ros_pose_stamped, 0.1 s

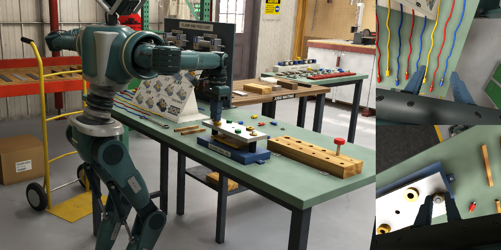R 229 -426 105, 0 0 -100, 19 98 0, 24. L 227 392 181, 0 0 -100, -100 0 0, 50. Base. Camera -752 -1573 506, 57 77 -28, 81 -59 3
right_pose: {position: {x: 0.2290, y: -0.4261, z: 0.1052}, orientation: {x: 0.094, y: 0.996, z: -0.002, w: 0.001}}
right_gripper: {position: 0.0240}
left_pose: {position: {x: 0.2274, y: 0.3921, z: 0.1808}, orientation: {x: 0.706, y: -0.709, z: -0.002, w: 0.001}}
left_gripper: {position: 0.0497}
base: {forward: 0.0000, left: 0.0000, turn_left: 0.000}

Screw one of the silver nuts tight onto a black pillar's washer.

right_pose: {position: {x: 0.2291, y: -0.4263, z: 0.1050}, orientation: {x: 0.094, y: 0.996, z: -0.002, w: 0.001}}
right_gripper: {position: 0.0000}
left_pose: {position: {x: 0.2274, y: 0.3920, z: 0.1806}, orientation: {x: 0.706, y: -0.709, z: -0.002, w: 0.001}}
base: {forward: 0.0000, left: -0.0001, turn_left: 0.000}
